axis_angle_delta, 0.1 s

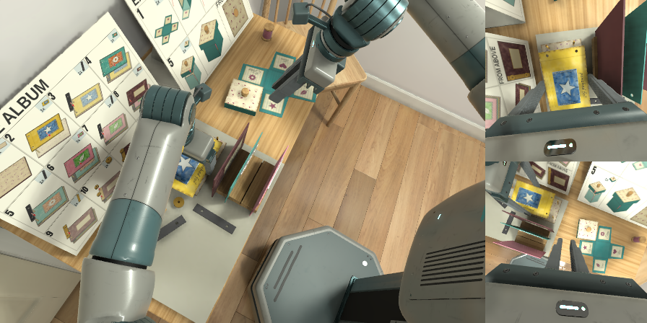R 517 -158 206, 33 6 -94, 27 -96 3, 20. L 629 29 66, 2 -17 -99, -99 -10 0, 109. Base. Camera 433 277 732, 11 -42 -90, -86 -50 13

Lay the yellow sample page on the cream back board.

right position: 0.0 0.0 0.0
left position: 0.0 0.0 0.0; rotation: 0.06 0.13 -0.99 0.5; gripper: 10.7
base: 0.0 0.0 0.0
